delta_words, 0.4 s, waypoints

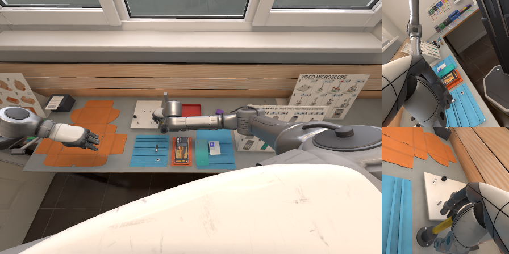R -178 741 451, 0 100 0, -83 0 56, 45, tips 14 20 134, 25 82 135, 7 82 135, -11 43 72. L -406 557 217, 17 98 0, -98 17 0, 0, tips 23 -48 87, 19 -52 135, 6 -47 80, -11 -44 71. Base. Head -18 60. Camera 829, 0 87 50, 100 0 0

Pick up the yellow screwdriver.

R left 2 down 1 away 1 close 10t501505500i500496500m500495500r500499500 Lt500500500i499500500m500500500r500500500 B500500500 E501500
